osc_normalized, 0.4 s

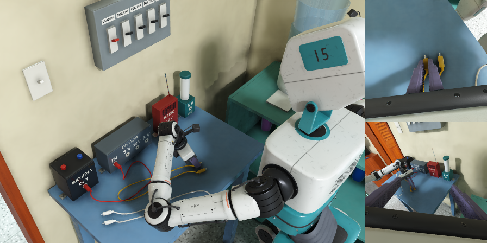R 301 -324 394, 58 71 -39, 60 -70 -39, 128. L 425 108 18, -14 -43 -89, -95 31 0, 11. Base. Camera -209 812 1111, 52 -52 -68, -69 -72 1

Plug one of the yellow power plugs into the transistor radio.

[0.000, 0.000, 0.000, 0.000, 0.000, 0.000, -1.00, 0.098, -0.051, 0.237, 0.000, 0.000, 0.284, 0.99, 0.000, 0.000, 0.000]
